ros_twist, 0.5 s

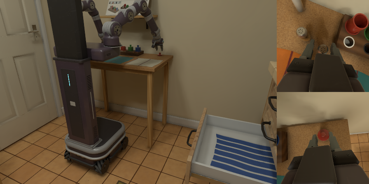R 662 -315 849, 64 5 -77, 7 -100 0, 41. L 558 181 826, 64 11 -76, 17 -99 0, 57. Base. Camera -1068 -939 1167, 83 41 -38, 44 -90 -2

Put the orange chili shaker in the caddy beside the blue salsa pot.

right_twist: {linear: {x: 0.027, y: 0.001, z: -0.034}, angular: {x: 0.00, y: 0.00, z: -0.02}}
right_gripper: {position: 0.041}
left_twist: {linear: {x: 0.000, y: 0.000, z: 0.000}, angular: {x: 0.00, y: 0.00, z: 0.00}}
left_gripper: {position: 0.057}
cmd_vel: {linear: {x: 0.000, y: 0.000}, angular: {z: 0.000}}
